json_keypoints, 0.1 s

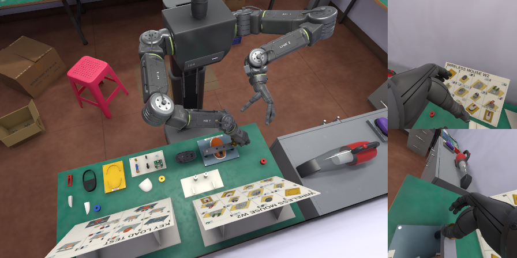R 458 51 80, 0 0 -100, 59 81 0, 40, tips 14 15 104, 20 68 106, 5 67 105, -8 34 55, -18 33 50. L 502 37 371, 42 -62 -66, -85 -53 -5, 81, tips 13 10 103, 18 -89 104, 3 -89 105, -11 -90 102, -24 -88 86. Base. Camera 823 -335 1028, -46 19 -87, 37 93 0
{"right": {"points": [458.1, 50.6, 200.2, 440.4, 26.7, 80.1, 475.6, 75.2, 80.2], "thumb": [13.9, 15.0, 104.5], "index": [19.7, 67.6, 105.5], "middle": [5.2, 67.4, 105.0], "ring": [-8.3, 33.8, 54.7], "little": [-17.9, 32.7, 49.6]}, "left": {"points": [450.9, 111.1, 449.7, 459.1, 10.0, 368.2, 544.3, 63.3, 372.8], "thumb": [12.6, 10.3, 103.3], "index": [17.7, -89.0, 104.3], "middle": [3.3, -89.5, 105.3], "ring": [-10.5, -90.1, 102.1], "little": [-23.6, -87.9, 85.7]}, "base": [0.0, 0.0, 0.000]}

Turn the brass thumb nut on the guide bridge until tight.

{"right": {"points": [460.2, 32.4, 200.6, 441.1, 6.5, 80.6, 478.7, 58.4, 80.6], "thumb": [12.8, 10.4, 104.5], "index": [19.7, 67.4, 105.5], "middle": [5.2, 67.3, 104.9], "ring": [-8.3, 33.8, 55.9], "little": [-18.1, 32.7, 50.1]}, "left": {"points": [451.0, 110.9, 449.8, 459.2, 9.8, 368.2, 544.4, 63.2, 372.8]}, "base": [0.0, 0.1, 0.000]}
